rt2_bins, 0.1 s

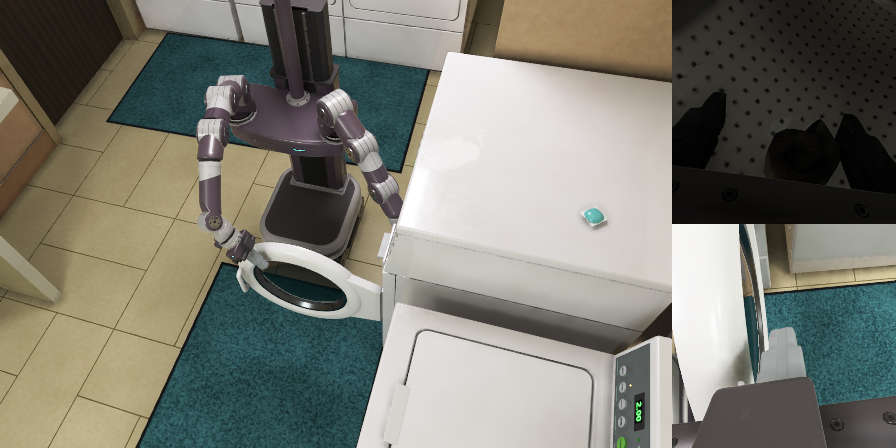R 599 100 756, 7 66 -75, 99 5 13, 0. L 194 671 407, -48 68 -55, 87 47 -17, 94. Camera 1342 686 2280, -52 -22 -83, -29 95 -7

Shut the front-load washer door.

0 128 128 128 128 128 128 255 137 126 131 131 127 121 0
